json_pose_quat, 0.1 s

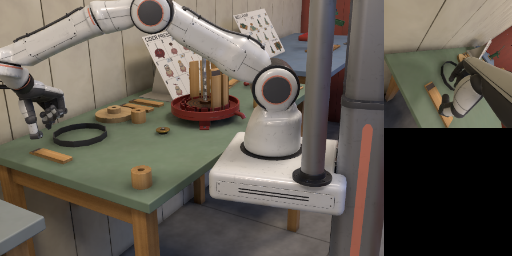R 749 59 826, -11 -8 -99, 23 -97 5, 29, tips 23 32 155, 23 101 156, 8 62 105, -14 57 94, -31 56 84. Base. Camera -122 1125 1302, 32 -88 -34, -94 -33 -3
{"arm": {"position": [0.749, 0.059, 0.826], "rotation": [0.032, 0.991, 0.115, -0.057], "gripper": 0.029, "thumb": [0.023, 0.032, 0.155], "index": [0.023, 0.101, 0.156], "middle": [0.008, 0.062, 0.105], "ring": [-0.014, 0.057, 0.094], "little": [-0.031, 0.056, 0.084]}, "base": [0.000, 0.000, 0.000]}

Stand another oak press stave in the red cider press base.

{"arm": {"position": [0.755, 0.068, 0.811], "rotation": [0.023, 0.999, -0.042, -0.024], "index": [0.023, 0.101, 0.157], "little": [-0.030, 0.056, 0.084]}}
